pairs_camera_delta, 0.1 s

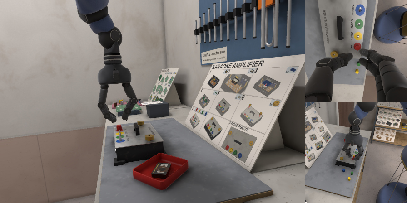R -119 48 664, 7 98 16, -98 11 -19, 18, tips 0 -21 176, 15 19 178, -15 19 178. Base. Camera 252, -7 -98 -16

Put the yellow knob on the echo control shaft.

position x=-11 y=-4 z=+41 grip=-1 thumb thumb_x=+0 thumb_y=-1 thumb_z=+0 index index_x=+0 index_y=+0 index_z=+0 middle middle_x=+0 middle_y=+0 middle_z=+0 | base forward=+0 left=+0 turn_left=+0.0
